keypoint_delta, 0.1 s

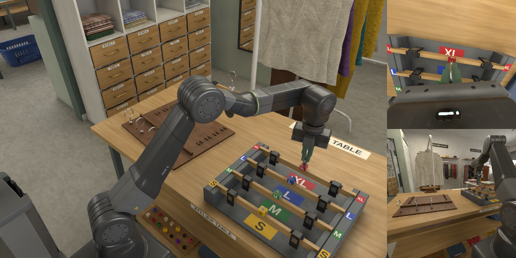R 349 702 762, 0 100 0, 87 0 -49, 3. Base. Camera 834, -3 59 80, 100 5 0

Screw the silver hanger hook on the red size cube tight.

R499499500480500536521500464 B500500500
